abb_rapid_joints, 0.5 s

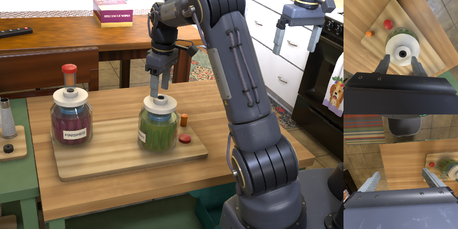R joints -34 13 3 88 -17 92 39, 368 -79 368, 0 0 -100, 0 100 0, 110. L joints -9 28 -12 85 -16 68 44, 507 262 208, 1 0 -100, -64 76 0, 55. Torso joints 527. Base. Camera -437 660 736, 78 -37 -51, -38 -92 9
T_ROB_R: MoveAbsJ [-34.2,13.1,3.2,87.5,-16.5,91.9,38.6], vmax, fine, tool0;
T_ROB_R: g_MoveTo 110.0;
T_ROB_L: MoveAbsJ [-9.0,27.6,-12.1,84.8,-15.8,67.8,44.3], vmax, fine, tool0;
T_ROB_L: g_MoveTo 54.8;
Set_torso [526.7];
Set_base [0.0,0.0,0.0];

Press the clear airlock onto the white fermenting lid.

T_ROB_L: MoveAbsJ [-5.4,43.1,-11.1,62.7,-13.1,74.0,40.4], vmax, fine, tool0;
Set_base [-0.1,-0.1,0.0];
